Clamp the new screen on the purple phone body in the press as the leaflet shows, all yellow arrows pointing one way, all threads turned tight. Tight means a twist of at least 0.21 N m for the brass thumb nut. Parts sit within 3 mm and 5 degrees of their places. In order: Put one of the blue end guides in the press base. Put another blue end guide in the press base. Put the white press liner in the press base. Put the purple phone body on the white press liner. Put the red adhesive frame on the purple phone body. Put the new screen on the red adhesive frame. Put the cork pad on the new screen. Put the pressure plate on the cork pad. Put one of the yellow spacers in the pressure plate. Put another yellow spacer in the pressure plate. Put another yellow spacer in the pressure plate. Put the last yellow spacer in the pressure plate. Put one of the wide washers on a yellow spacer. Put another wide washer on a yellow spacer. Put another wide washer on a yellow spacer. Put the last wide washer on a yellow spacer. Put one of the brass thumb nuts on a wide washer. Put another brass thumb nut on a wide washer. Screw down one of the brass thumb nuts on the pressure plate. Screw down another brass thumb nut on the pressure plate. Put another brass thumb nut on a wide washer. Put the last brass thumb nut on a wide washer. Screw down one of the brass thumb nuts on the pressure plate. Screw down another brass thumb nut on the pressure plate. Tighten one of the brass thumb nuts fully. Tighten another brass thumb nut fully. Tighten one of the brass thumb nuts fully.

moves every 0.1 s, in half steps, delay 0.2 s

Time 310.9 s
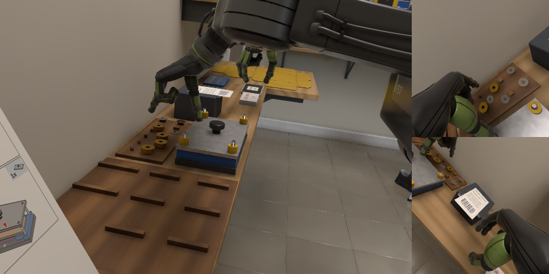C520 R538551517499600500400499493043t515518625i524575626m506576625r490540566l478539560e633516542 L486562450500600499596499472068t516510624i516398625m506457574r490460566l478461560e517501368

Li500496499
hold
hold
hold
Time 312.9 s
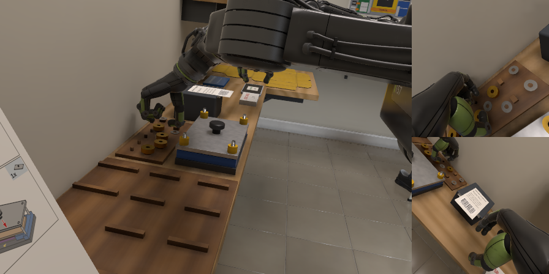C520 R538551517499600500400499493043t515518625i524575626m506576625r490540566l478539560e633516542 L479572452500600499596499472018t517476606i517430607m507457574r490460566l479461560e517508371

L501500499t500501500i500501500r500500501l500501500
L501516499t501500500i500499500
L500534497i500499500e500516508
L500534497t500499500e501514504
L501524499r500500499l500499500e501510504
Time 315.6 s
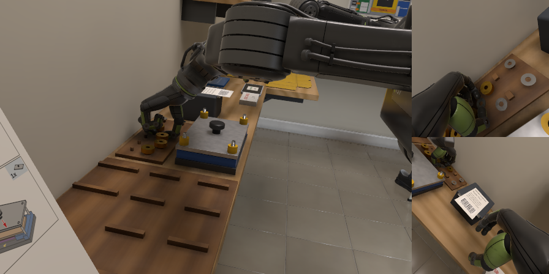C520 R538551517499600500400499494043t515518625i524575626m506576625r490540566l478539560e633516542 L478579452500600500596500472007t518469607i518438608m506457568r490460560l479460555e517511372

L506466494t500498499i501503499m500499499r499499499l500499499
L525456477m500499501r499499500l500499500
L549452455r500499501
L567458437i500502499m500500502r500500502l501500501e498462436
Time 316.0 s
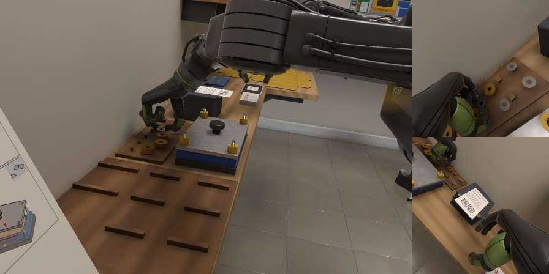C520 R537551517499600500400499493043t515518625i524575626m506576625r490540566l478539560e633516542 L480574451500600499596499472007t518469607i518438608m506456565r490459558l478459553e517509371

L579470427e500466431
L584478422e505470432
L585478421t500496498i501504498
L586478422m500500499r500500499
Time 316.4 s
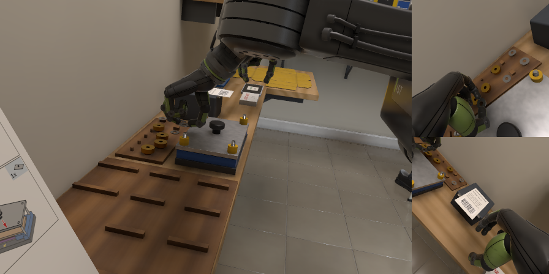C520 R538551517499600500400499493043t515518625i524575626m506576625r490540566l478539560e633515542 L494566438500600500596500472007t518469607i518438608m506456567r490459560l479459554e516502357

L584480425i501505498m500500498l500500499
L571488435r500499498
L554496450l500500498e509488470
L531500471m500500499e505492486
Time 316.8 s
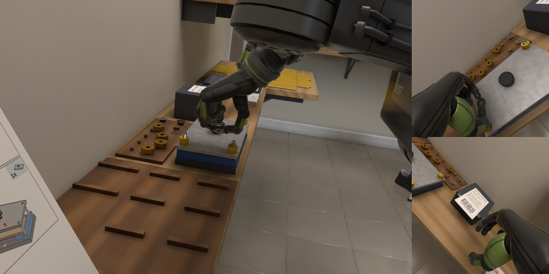C520 R538551517499600500400499494043t515518625i524575626m506576625r490540566l478539560e633516542 L512562422500600500596500472007t518469607i518438608m506456566r490459559l479459554e518498343

hold
hold
hold
hold
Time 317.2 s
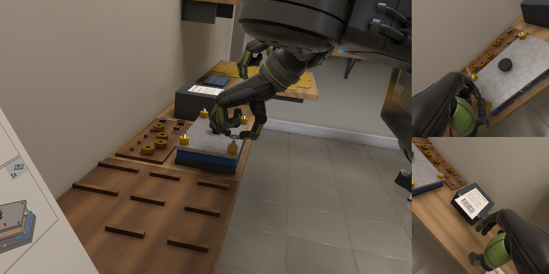C520 R538551517499600500400499493043t515518625i524575626m506576625r490540566l478539560e633516542 L518562417500600500596500472007t518469607i518438608m506456565r490458558l478459552e519496338

hold
L501500499500500503500
L501504499497500506500
L503508497496500504500
L503508497
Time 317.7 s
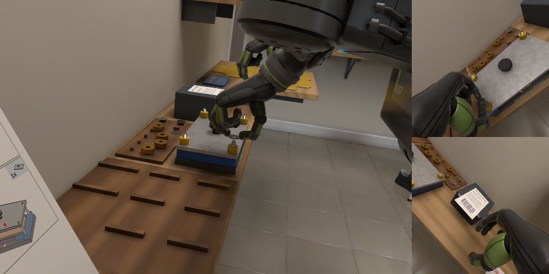C520 R538551517499600500400499494043t515518625i524575626m506576625r490540566l478539560e633516542 L517563417499600499596501472007t518469607i518438608m506456565r490458558l478459552e519497339

L500508497
L500508497
L500506497
L501506499
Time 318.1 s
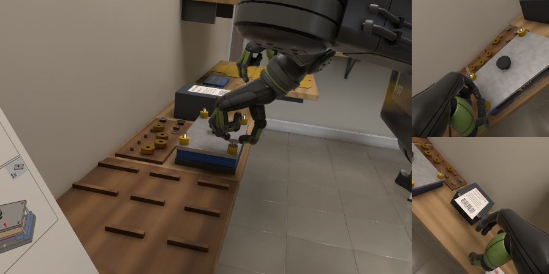C520 R538551517499600500400499494043t515518625i524575626m506576625r490540566l478539560e633516542 L517565417498600498596501472007t518469607i518438608m506456565r490458558l478459552e519497340

L501506499
hold
hold
hold
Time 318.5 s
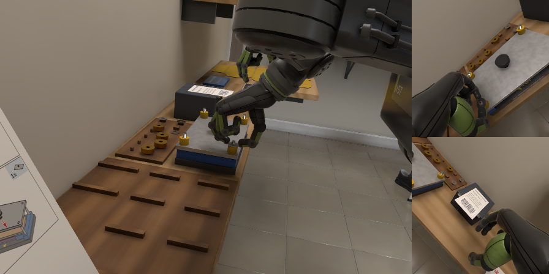C520 R538551517499600500400499493043t515518625i524575626m506576625r490540566l478539560e633516542 L517566417498600498596501472007t518469607i518438608m506456565r490458558l478459552e518499341

Lt500498499i500502499
Lt500501500i500501500
Lt500502500i500498500
Lt500505500i500495500
Lt499505501i499493500m500500502r500500502l500500502
Lt499504500m500501505
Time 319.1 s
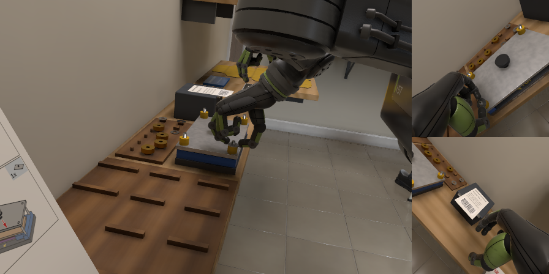C520 R538551517499600500400499493043t515518625i524575626m506576625r490540566l478539560e633516542 L517566417498600498596501472008t518470607i518438608m506456565r490458558l478459552e518499341

Lm500500506r500503504l500501505
Lt500500499m500500506r500502504
Lm500500504r500502504l500500503
Lm500500503l500500502
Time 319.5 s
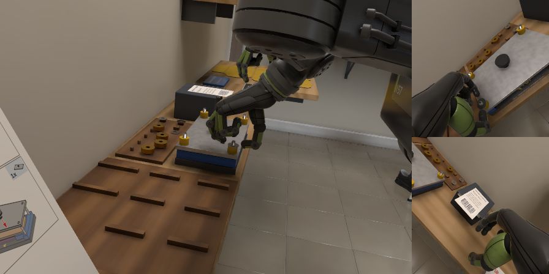C520 R538551517499600500400499494043t515518625i524575626m506576625r490540566l478539560e633516542 L517566417498600498596501472016t517475607i517431608m506457569r490459560l478460555e518499341

Lr500500502
hold
Lr500499502
L497486503501502501500l501500501
L490462513503504500500
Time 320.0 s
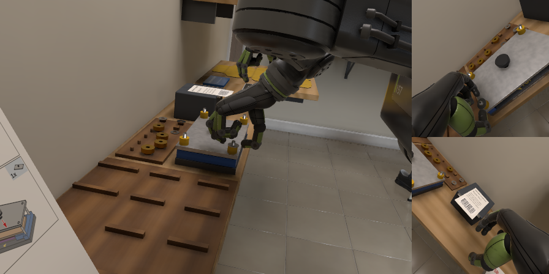C520 R538551517499600500400499494043t515518625i524575626m506576625r490540566l478539560e633516542 L517566417498600498596501472016t517475606i517431608m506456574r490460565l478460559e518499341

L475460534504510499500l501501501
L453482563507520496500e496498518
L439500583511526494500e492512528
L435506587511526494500
